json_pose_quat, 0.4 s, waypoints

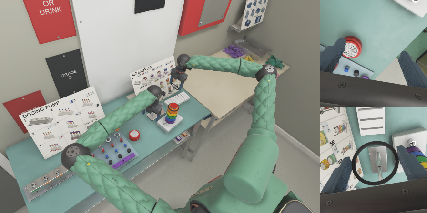R 778 -383 210, -1 11 -99, -99 -11 -1, 75. L 680 -83 177, 0 0 -100, -93 -36 0, 90. Base. Camera 130 461 1152, 44 -49 -75, -64 -76 12
{"right": {"position": [0.778, -0.383, 0.210], "rotation": [0.040, -0.745, 0.665, 0.040], "gripper": 0.075}, "left": {"position": [0.680, -0.083, 0.177], "rotation": [0.001, -0.824, 0.566, -0.001], "gripper": 0.090}, "base": [0.000, 0.000, 0.000]}

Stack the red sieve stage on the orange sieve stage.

{"right": {"position": [0.774, -0.380, 0.240], "rotation": [-0.004, -0.759, 0.651, -0.005], "gripper": 0.072}, "left": {"position": [0.701, 0.034, 0.083], "rotation": [0.000, -0.794, 0.608, -0.001]}}
